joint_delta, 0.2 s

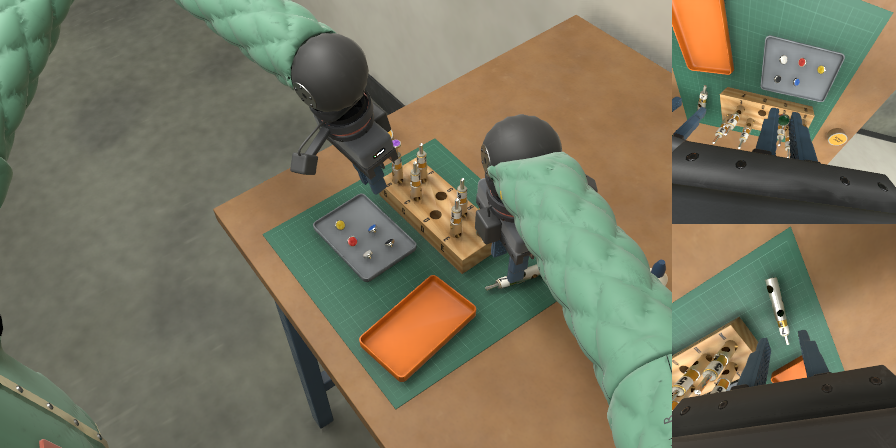R joints 105 26 -106 102 -79 78 -100, 752 7 61, 0 0 -100, -14 -99 0, 36. L joints 117 50 -109 127 95 -79 82, 640 173 139, 19 0 -98, -13 99 -2, 15. Torso joints 500. Camera 365 -437 869, 21 60 -77, 89 -45 -11

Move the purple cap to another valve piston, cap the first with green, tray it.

R500500500499500500500500 L498528522508507559662485
